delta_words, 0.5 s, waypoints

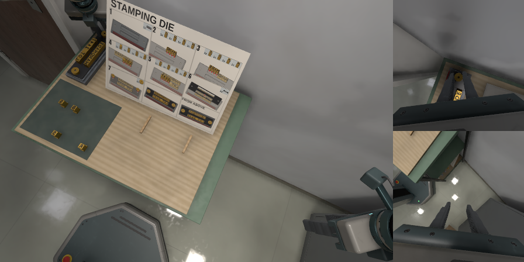R 345 512 -32, -1 100 1, 98 0 18, 50. L -279 658 617, -2 96 29, 100 0 6, 25. Base. Camera 717, 10 94 34, 99 -10 0

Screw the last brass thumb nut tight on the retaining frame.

R left 1 up 1 L left 1 up 1 near 1 cw 53 close 25 B500500500
